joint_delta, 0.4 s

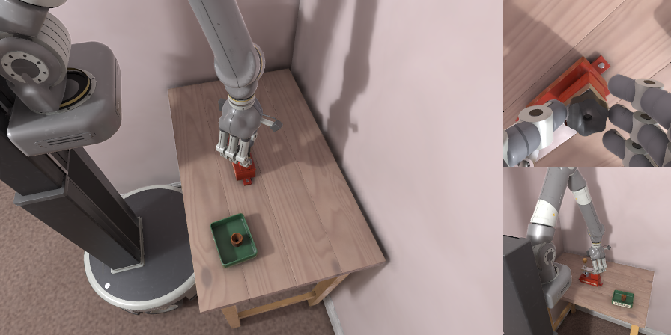R joints 2 30 -14 131 13 24 97, 445 -100 138, 0 -1 -100, -70 -71 0, 39, tips 0 -32 176, 30 28 178, 0 31 178, -30 28 178. Torso joints 866. Camera 341 -594 798, 14 54 -83, 97 -25 0

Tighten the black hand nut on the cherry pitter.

R516497515500486499440483t500507498i500496499m500497500r500496499
